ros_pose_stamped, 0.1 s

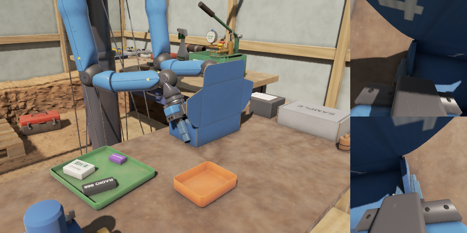R 537 -84 26, 53 -8 -84, -15 -99 0, 13. L 569 143 38, 54 -8 -84, -15 -99 0, 13. Base. Camera 1081 -766 440, -62 70 -36, 75 66 0
right_pose: {position: {x: 0.5366, y: -0.0841, z: 0.0258}, orientation: {x: 0.958, y: -0.073, z: 0.278, w: 0.019}}
right_gripper: {position: 0.0130}
left_pose: {position: {x: 0.5685, y: 0.1433, z: 0.0377}, orientation: {x: 0.956, y: -0.072, z: 0.285, w: 0.019}}
left_gripper: {position: 0.0127}
base: {forward: 0.0000, left: 0.0000, turn_left: 0.000}

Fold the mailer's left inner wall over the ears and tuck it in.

right_pose: {position: {x: 0.5362, y: -0.0836, z: 0.0245}, orientation: {x: 0.958, y: -0.073, z: 0.278, w: 0.020}}
right_gripper: {position: 0.0035}
left_pose: {position: {x: 0.5681, y: 0.1432, z: 0.0379}, orientation: {x: 0.956, y: -0.069, z: 0.285, w: 0.020}}
left_gripper: {position: 0.0002}
